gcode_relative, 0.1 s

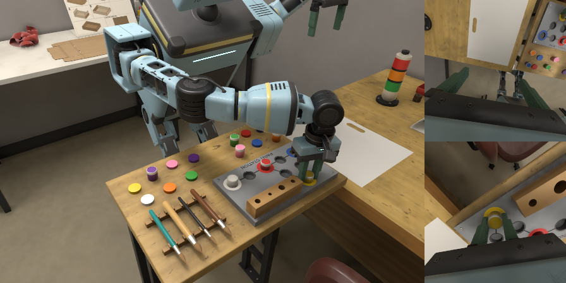R 619 2 34, 0 -2 -100, -34 -94 2, 28. L 366 285 316, 0 0 -100, 0 -100 0, 110. Base. Camera 990 -563 610, -67 45 -59, 56 83 0

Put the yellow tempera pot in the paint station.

T1 G91 G1 X0.0 Y0.0 Z0.0 A0.1 B-0.2 C0.0 S40.4
